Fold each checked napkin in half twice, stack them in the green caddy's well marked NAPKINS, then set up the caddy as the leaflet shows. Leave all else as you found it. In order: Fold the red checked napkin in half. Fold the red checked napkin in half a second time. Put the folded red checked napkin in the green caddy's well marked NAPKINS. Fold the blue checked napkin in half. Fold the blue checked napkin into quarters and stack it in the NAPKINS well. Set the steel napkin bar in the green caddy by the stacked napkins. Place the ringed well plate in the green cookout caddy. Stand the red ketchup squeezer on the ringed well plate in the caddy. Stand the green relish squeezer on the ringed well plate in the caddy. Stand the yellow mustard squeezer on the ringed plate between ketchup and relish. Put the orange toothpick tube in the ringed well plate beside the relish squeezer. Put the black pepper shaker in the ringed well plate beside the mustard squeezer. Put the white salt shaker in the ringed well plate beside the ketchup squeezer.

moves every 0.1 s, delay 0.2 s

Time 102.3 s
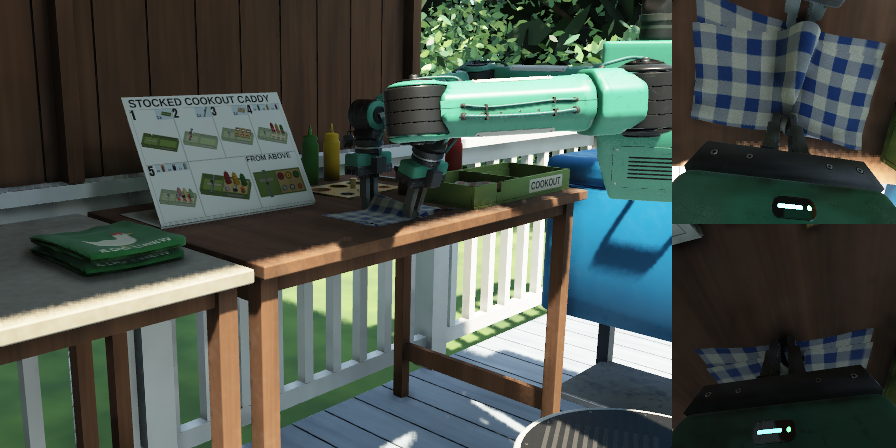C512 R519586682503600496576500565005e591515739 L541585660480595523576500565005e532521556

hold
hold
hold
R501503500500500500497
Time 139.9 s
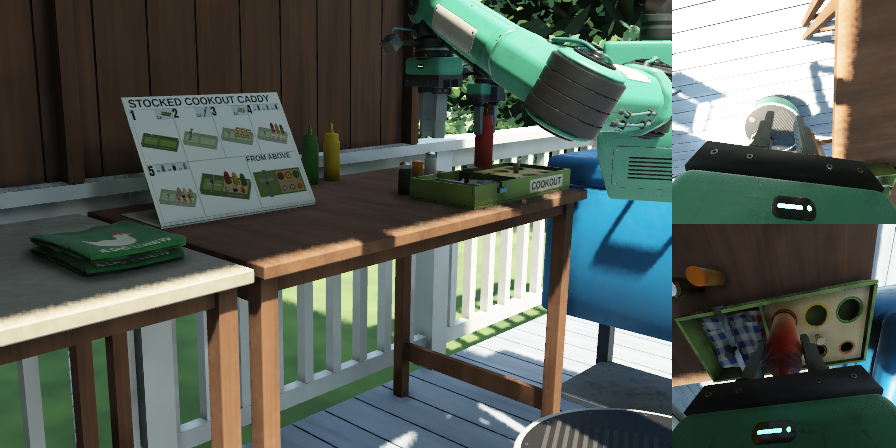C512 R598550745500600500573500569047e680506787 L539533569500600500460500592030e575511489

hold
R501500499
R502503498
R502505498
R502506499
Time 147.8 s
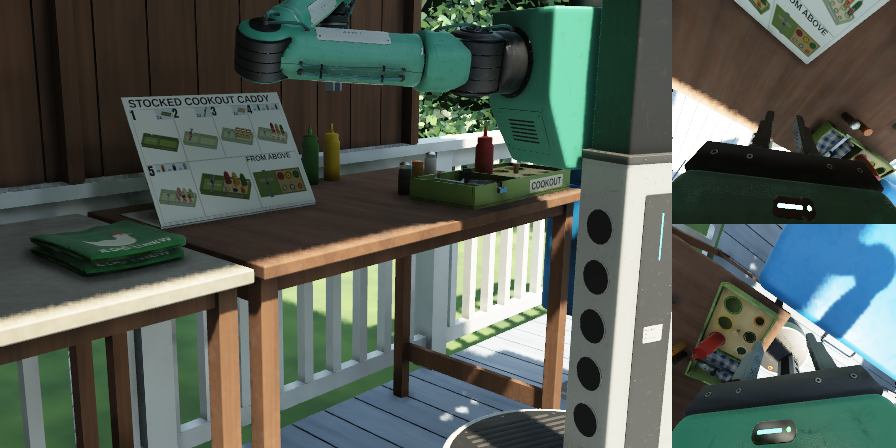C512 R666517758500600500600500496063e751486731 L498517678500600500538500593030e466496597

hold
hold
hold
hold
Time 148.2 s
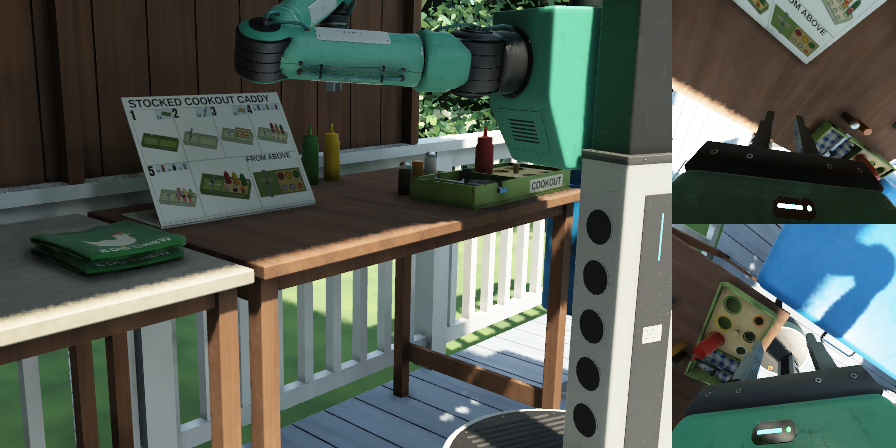C512 R666517758500600500600500496063e751486731 L498517678500600500538500593030e466496597

hold
R501493499500498500500 L500494501500498500500
R502486499500496500500 L499491506500496500504
R508479498500492500500 L497494518500493500500
R518478497500488500500 L495501530500490500508
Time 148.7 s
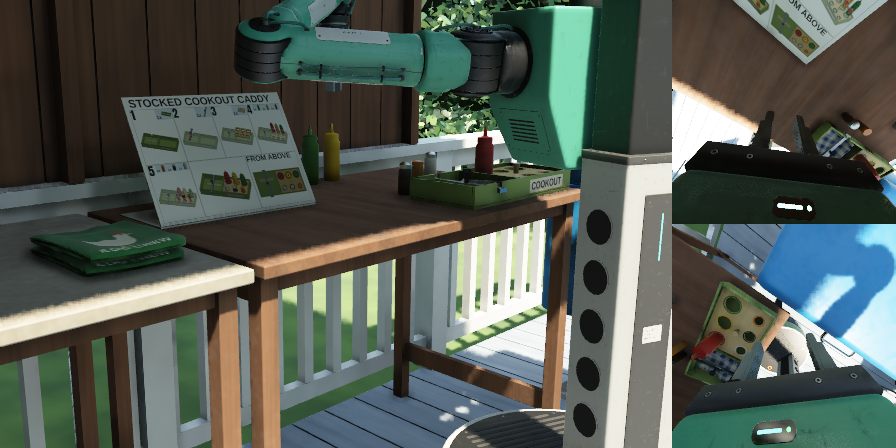C512 R666516758500600500600500498063e751485731 L498516679500600500536500593030e466496599

R532490496500486500500 L492506544500487500500
R544504494500485500500 L490508554500485501506
R553514493500485500500 L489509559500484501500e500496551
R557518493500485500500 L489510560501483501505e503495551
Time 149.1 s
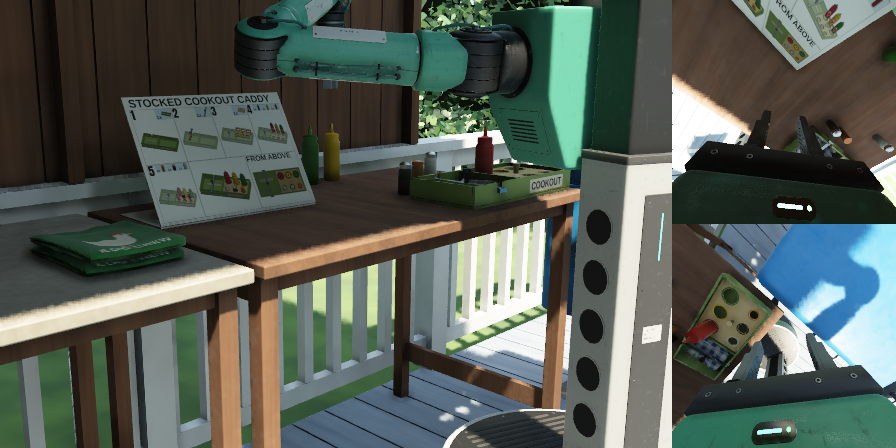C512 R675510757500600500599500515063e758488724 L495517693501600500521500598045e464495614

R557522492500484499500 L488509561501483501500e506495552
R552524492500484499500 L488510560501484501506
R540530494499484499500 L487510561501483501500
R526533496500486500500 L487510561501483500505
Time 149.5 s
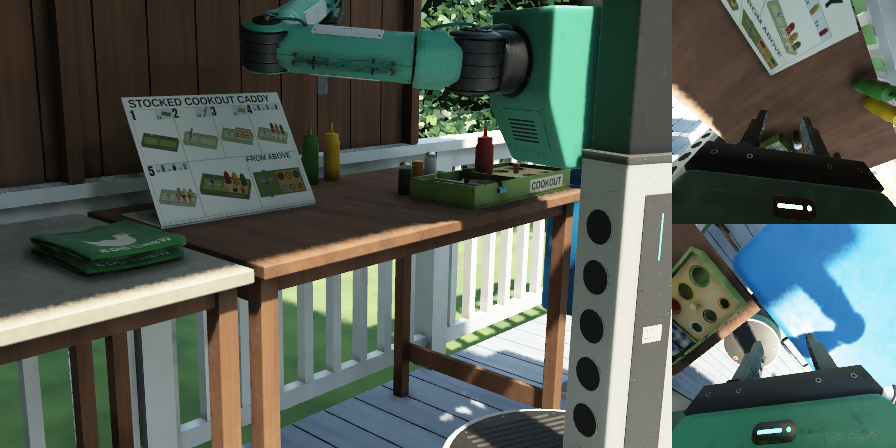C512 R698518754500600500593500537063e771500704 L491521719500600499497501600056e467493635

R513529498500490500500 L487510560501483500500
R504519499500494499500 L487510560501483501505
R500509499500497499500 L488511559501483501500
L489514556501484501500
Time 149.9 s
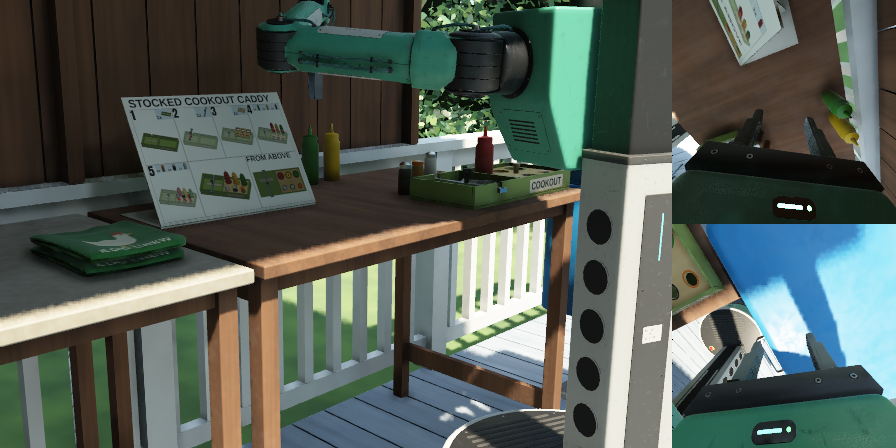C512 R707531753500600500585500552063e774504695 L486526744501600499473501596066e474493657

L491522542501484501500
L494529527501485501500
L495528513501489501500
L497520504501493501503
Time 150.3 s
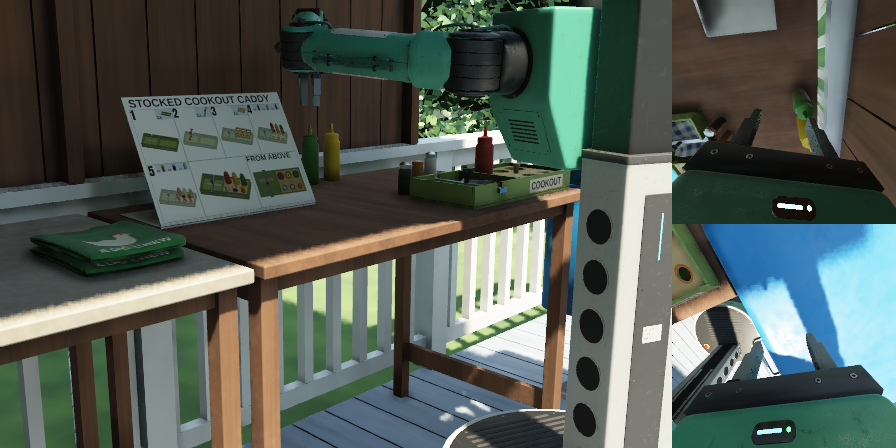C512 R708532753500600500584500554063e774504695 L482534765500600499451501587066e484495674

L498509500
hold
L500499499
hold
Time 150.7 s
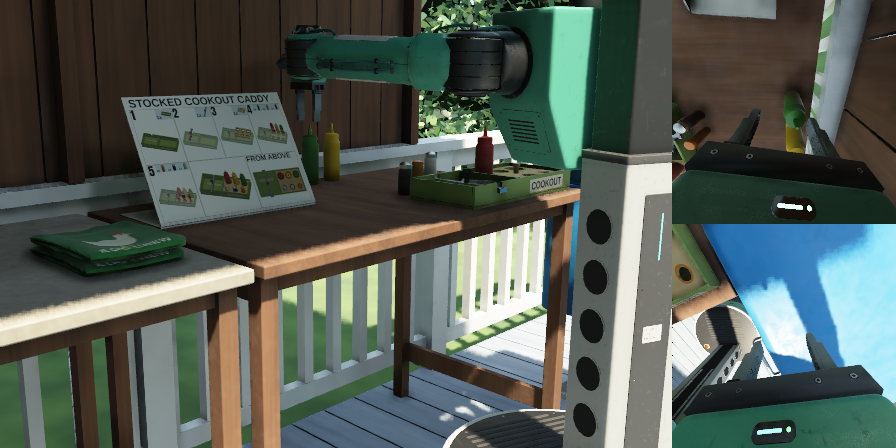C512 R707532753500600500584500554063e774504695 L482541768500600500444500583069e484498675

hold
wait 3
R499499498 L498499498
hold
hold
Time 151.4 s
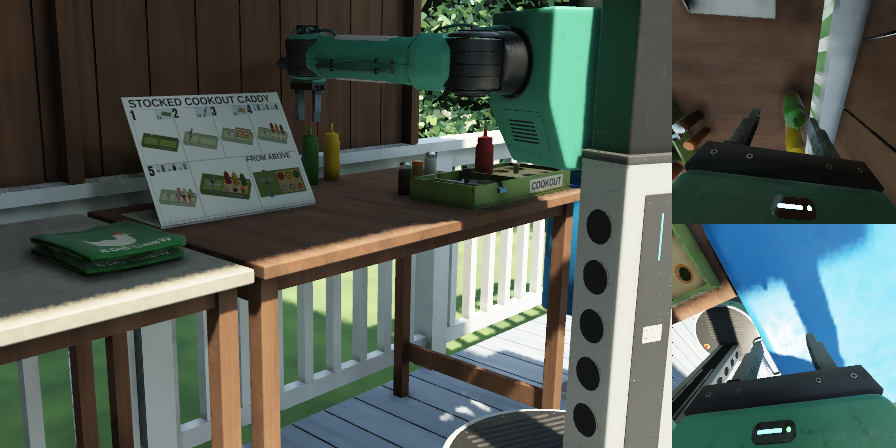C512 R707532753500600500584500554063e774504695 L481541768500600500444500583069e484498674

L500499498
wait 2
L500497499500504500500
L500495499500507499500
L500493500500510499500
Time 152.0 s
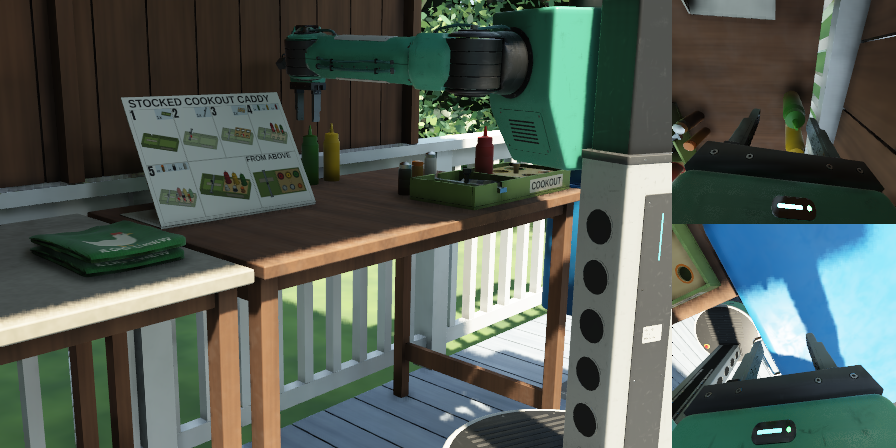C512 R707532753500600500584500554063e774504695 L481541767500600500444500583069e484498674

L500494501501512500500
L500495504501514500500
L500496506500515500500
L501497510500518500500
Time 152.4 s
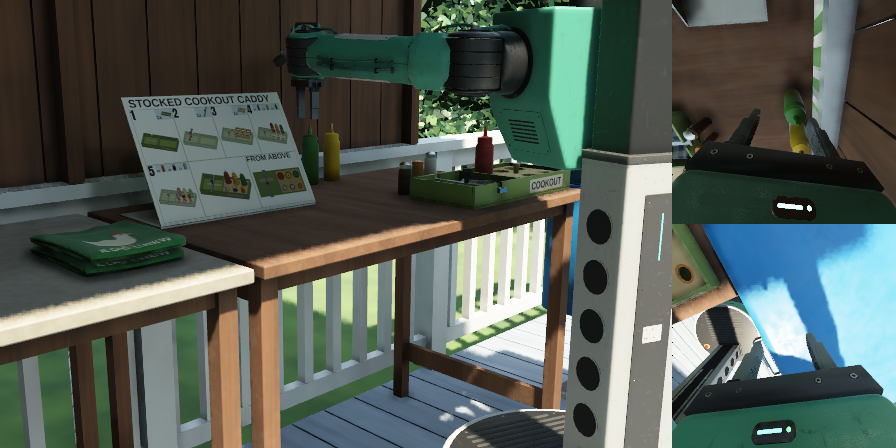C512 R707532753500600500584500554063e774504695 L481539768500600500458500591069e485497675

L502499513500521500500
L501500512500520500500
L501501509500517500500
L501502505501515500500
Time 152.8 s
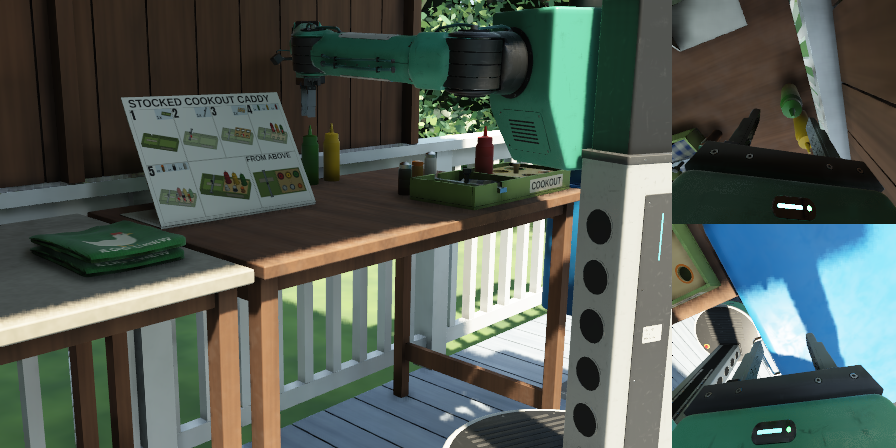C512 R707532753500600500584500554063e774504695 L482538773500600500484500599069e489496681

L500504502501513500500
L500505500501511500500
L500504500500508500500
L500502499500505500500
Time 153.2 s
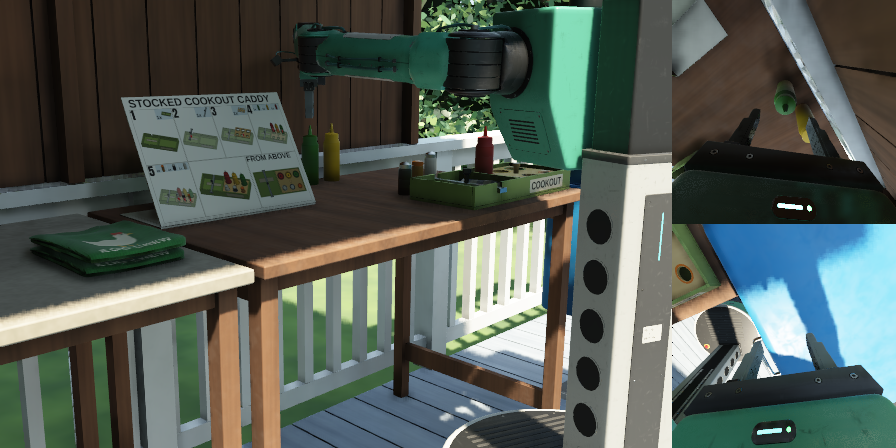C512 R707532753500600500584500554063e774504695 L482540776500600500504500600069e491496682

hold
hold
hold
L499507499500499500500
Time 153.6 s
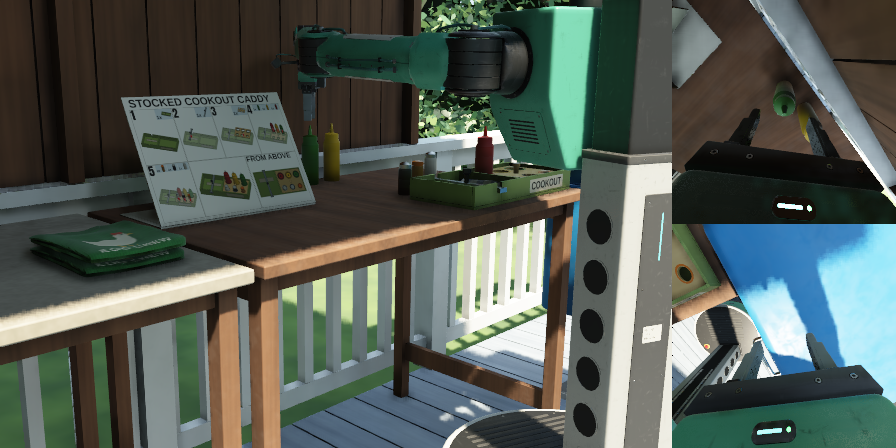C512 R707532753500600500584500554063e774504695 L482541776500600500511500599069e491497683

L499516500
L499530500
L499539499
L499539498
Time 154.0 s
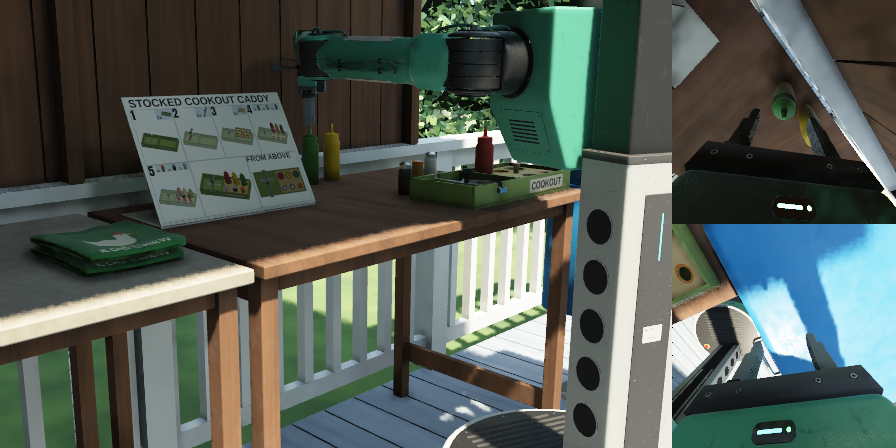C512 R707532753500600500584500554063e774504695 L482547776500600500510500600069e491500683

L500533498
L500524498500500500500
L500517498
L500509499
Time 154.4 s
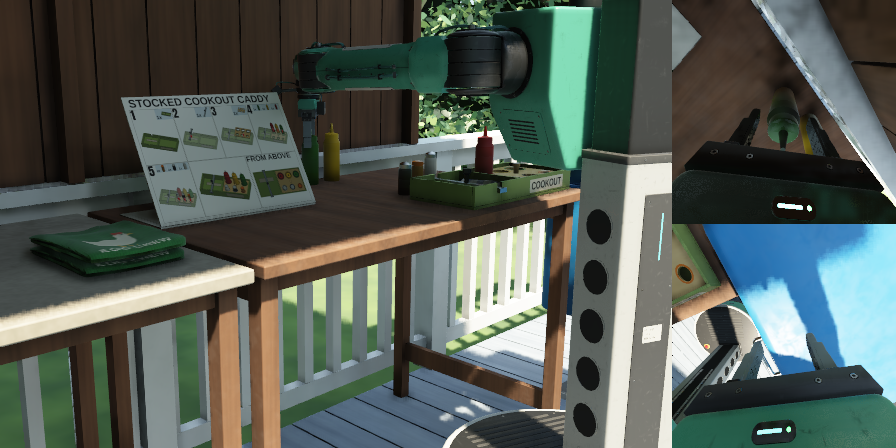C512 R707532753500600500584500554063e774504695 L482562776500600500510500600069e491507683

hold
hold
L500498498500500500495
hold
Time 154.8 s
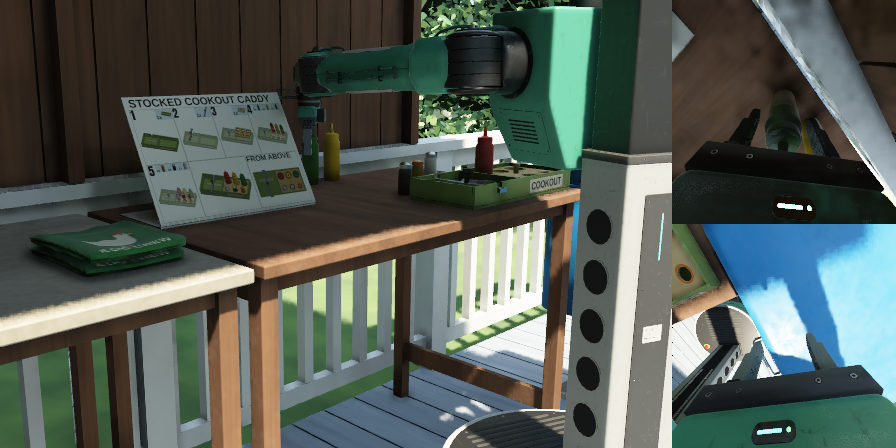C512 R707532753500600500584500554063e774504695 L482564776500600500510500600069e491508683

L500499499500500500495
hold
L500499499500500500495
hold
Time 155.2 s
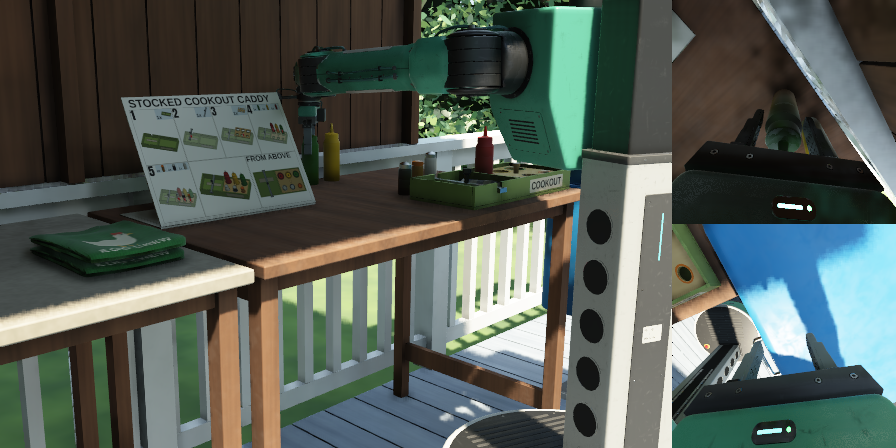C512 R707532753500600500584500554063e774504695 L482564776500600500510500600059e491508683

L499499498500500500495
hold
L499499498501500500495
L500499499
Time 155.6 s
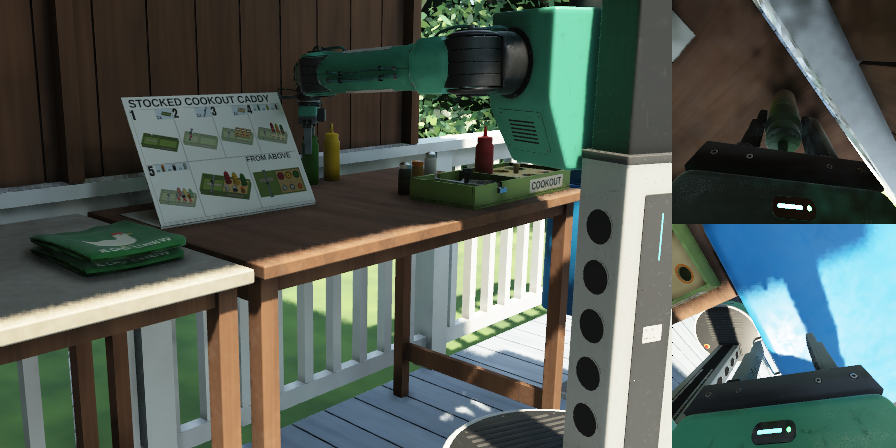C512 R707532753500600500584500554063e774504695 L482564776500600499510501600049e491508683

hold
hold
L500499499500500500495
hold
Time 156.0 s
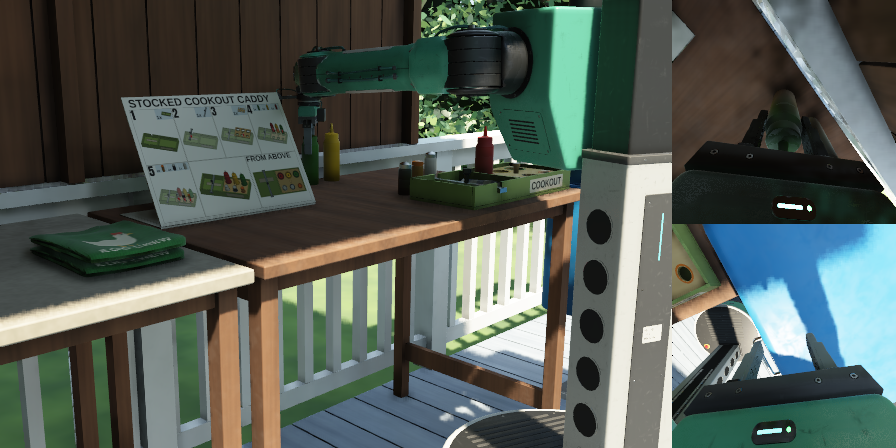C512 R707532753500600500584500554063e774504695 L482564776500600500510500600048e491508683

L500499498500500500504
L500498498
L500492498
L500483498500501500500
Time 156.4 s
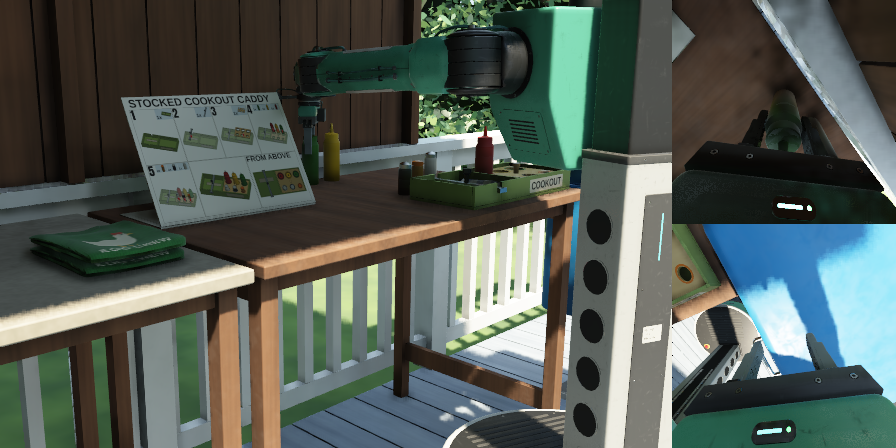C512 R707532753500600500584500554063e774504695 L482564776500600500510500600048e491508683

L504469497501502500500
L510458493501503499500
L522455486500504499500
L535462479500504500500
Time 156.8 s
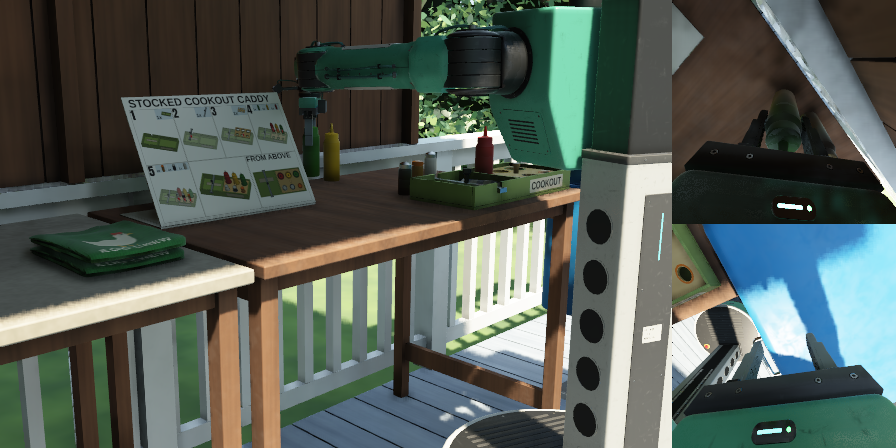C512 R707532753500600500584500554063e774504695 L484553775500600500512500599048e489503681

L546476474500504500500e486489482
Re498500502 L553488471500504499500
L557495473499504499500
L559498477499504500500
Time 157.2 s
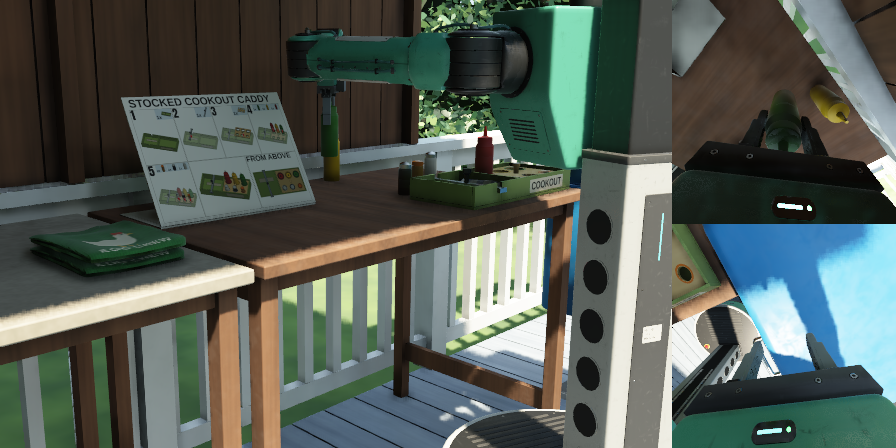C512 R707532753500600500584500554063e774504695 L501542766500600501518499598048e483498673

L561497484500504500500
L563497490500503499500
L564497497500503499500
L563497503500504499500
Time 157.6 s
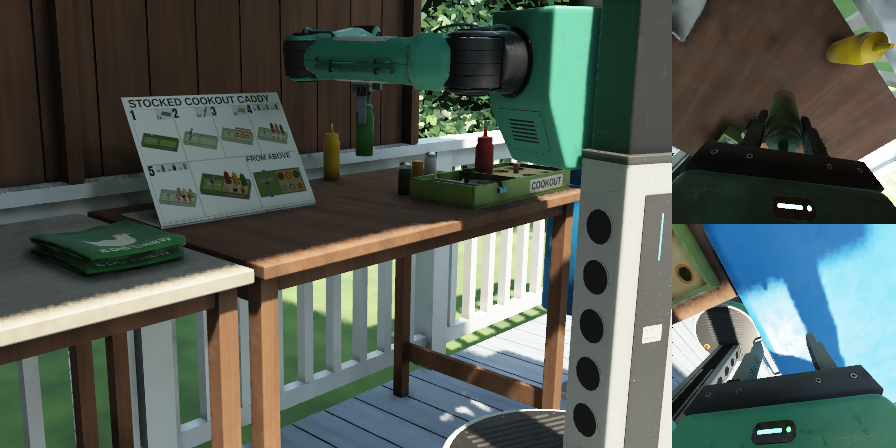C512 R707532753500600500584500554063e774504695 L526541758500600500523500597048e484499675

L562497506500504500500
L561496507500503500500
L562495508500503500500
L561495508500504499500
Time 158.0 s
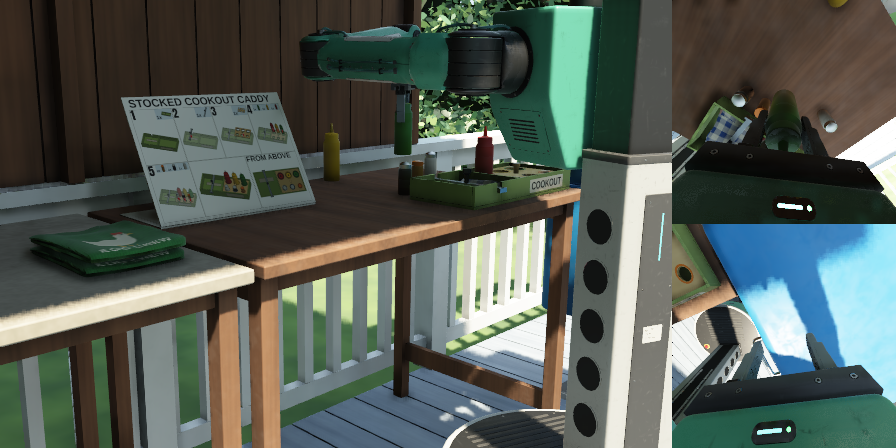C512 R707532753500600500584500554063e774504695 L552541760500600500528500596048e495498687

L562496508500504499500
L562496508501504500500
L562496508501503500500
L561495508501503500500
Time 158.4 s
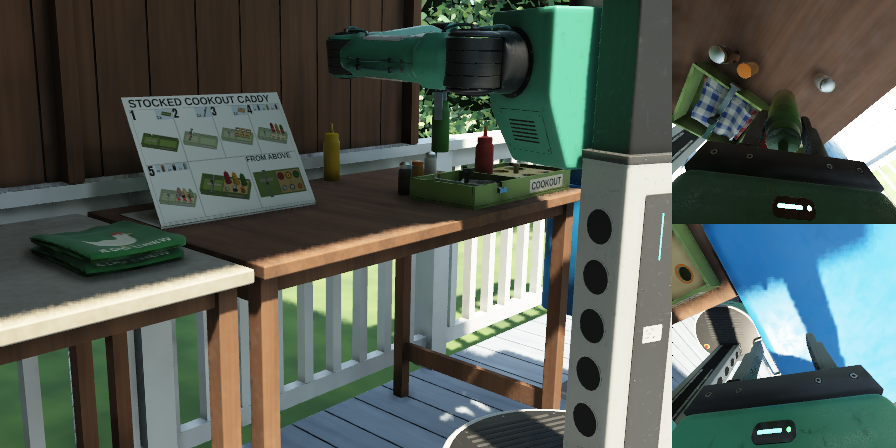C512 R707532753500600500584500554063e774504695 L578539764500600500533500594048e511497699

L560495508500504499500
L560495508500504499500
L559497507501503500500
L555501506501503500500
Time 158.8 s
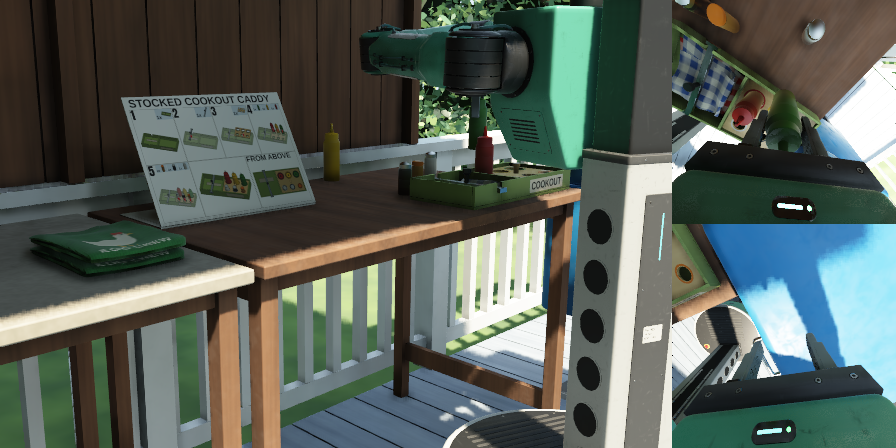C512 R707532753500600500584500554063e774504695 L604538768501600499538500592048e531495709

L543513505501504500500
L527523503
L512524501500502499500
L503517499
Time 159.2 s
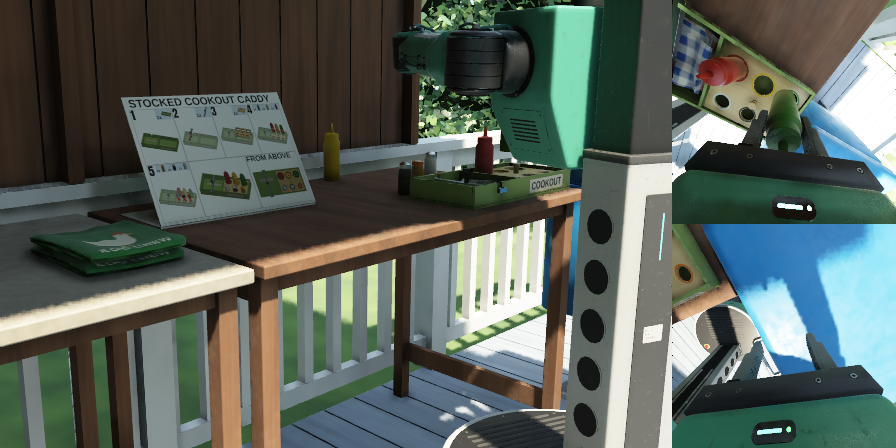C512 R708532753500600500584500554063e774504695 L623543770500600500542500591048e548497713

L500509498500501500500
hold
hold
hold
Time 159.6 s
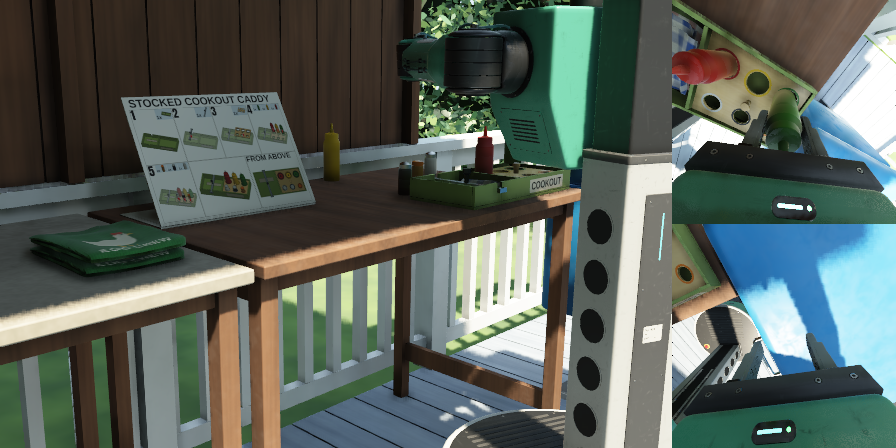C512 R707532753500600500584500554063e774504695 L624549770500600500544500590048e549499714

L502503501
L505508502
L505510501
L502508499
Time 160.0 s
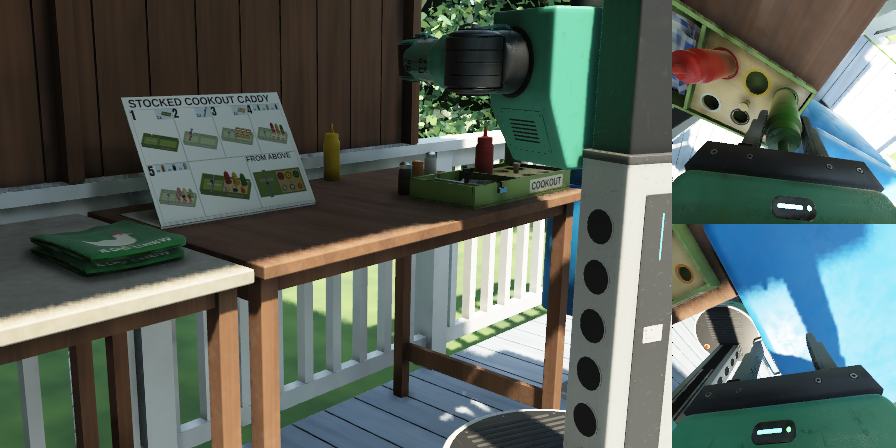C512 R707532753500600500584500554063e774504695 L625550771500600500544500590048e551500714

L500507498
L499507498
L499504499
hold
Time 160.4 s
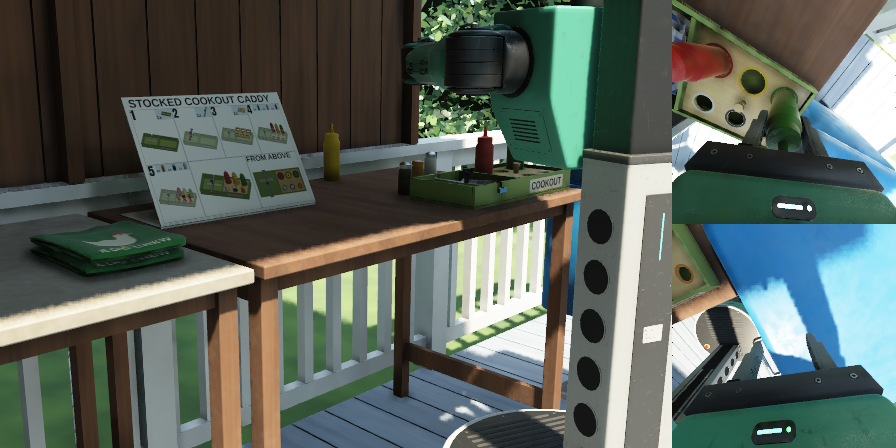C512 R707532753500600500584500554063e774504695 L626554771500600500544500590048e551502714

hold
hold
L500503498
L500509498
L500514498
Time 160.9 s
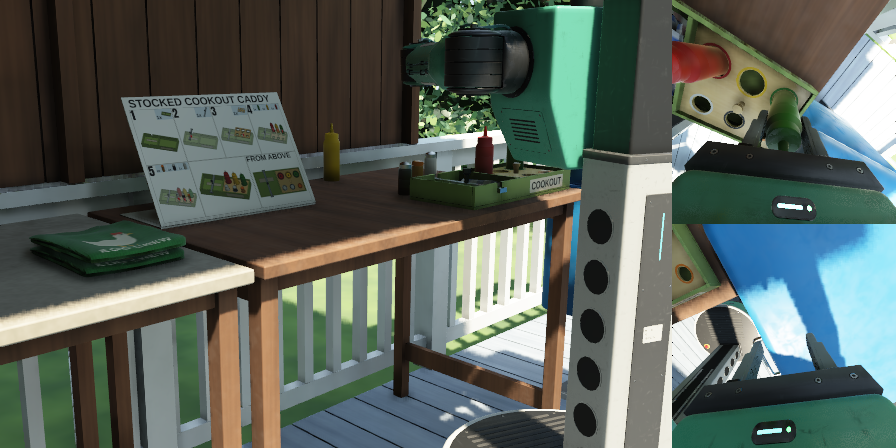C512 R707532753500600500584500554063e774504695 L626555771500600500544500590048e551503714

L499515498
L499513499
L499509499
L500504498
